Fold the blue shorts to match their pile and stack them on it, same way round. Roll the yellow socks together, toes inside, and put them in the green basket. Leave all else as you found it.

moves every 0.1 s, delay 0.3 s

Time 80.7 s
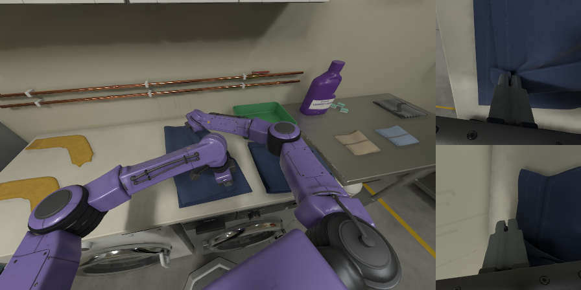C546 R462625417467561572541578452003e551579334 L509628323525597505483500598003e422579279 E474546

hold
hold
hold
hold
R501500500500500500522 L501500500500500500532
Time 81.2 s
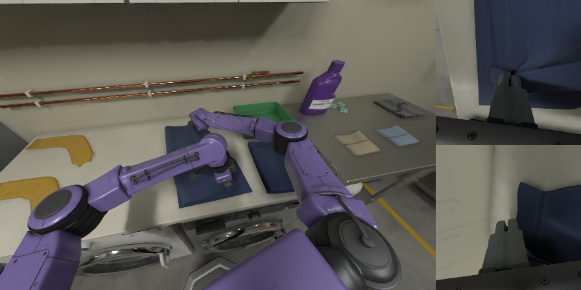C546 R466624417467561571541578453003e555578334 L509628322525597505483500599003e422579279 E474546

hold
hold
hold
hold
hold
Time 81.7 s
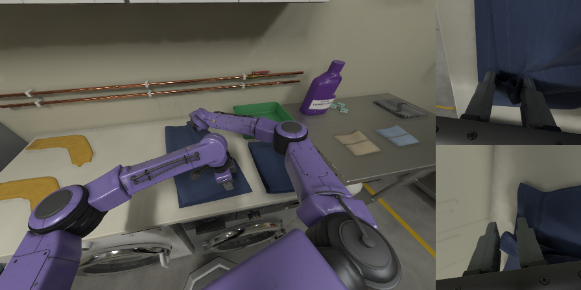C546 R466624417467561571541578452025e555578334 L510628322525597505483500599035e422579279 E474546

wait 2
R502496500 L499497500
R505491500500501500500 L499493500
R513486499 L501487500
R519485497 L503484500
R525485495 L503481501
R526486494 L502481501
R526487493 L501481501e504491501
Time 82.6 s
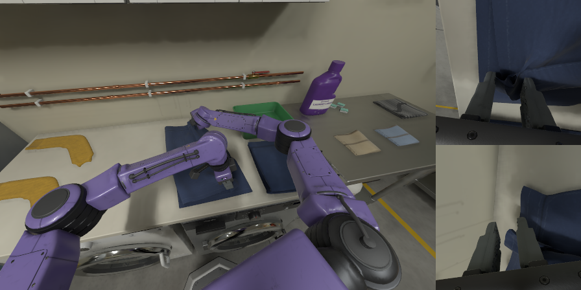C546 R470621417467561572541578452025e559576334 L510624322525597505483500599035e423577279 E474546

R525486493 L499481501e501494500
R522485491499501499500 L492482501499500501500
R519482489498501499500 L483482501499500502500
R517483486497502498500 L476486500499500503500
R515482485497502499500 L473486500500500503500
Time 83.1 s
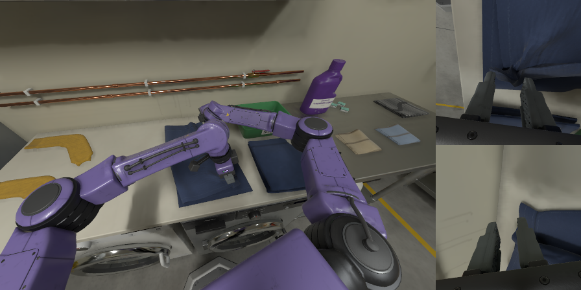C546 R480614414467561572541578452025e569574332 L510616323525597505483500599035e424573279 E474546

R515482485497503499500 L473485501499500504500
R516482486496503499500 L473485501499500504500e487489494
R516482486496503498500 L474484500499500504500e488490494
R516481486496502498500 L474485500499500504500
R516481485497502498500 L473484500499500504500
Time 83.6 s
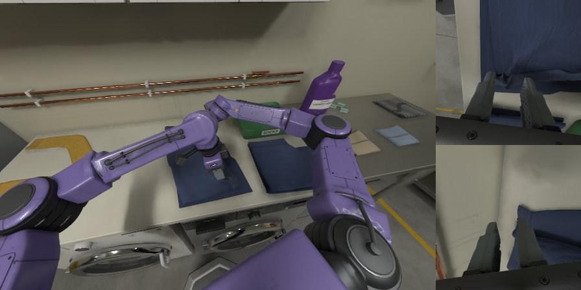C546 R489606407471565570540575447025e579569329 L498609323520598503483500599035e417567277 E474546

R516482485497502499500 L474485500499500504500
R514485488497503499500 L478487500
R510488491 L484491500500500502500
R505494495498501499500 L490495501
R502497498
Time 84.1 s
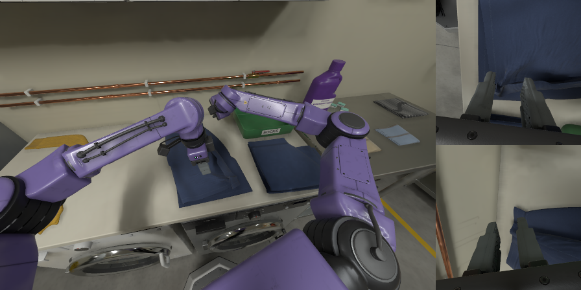C546 R496597401475569568540571442025e584565326 L487601324515599502483500598035e412561274 E474546

hold
hold
hold
R500502494497502499540 L497502500500500500515
R500504486493503499540 L494505501500500499500
R501506475488505498540 L490508502500500498500e489513497
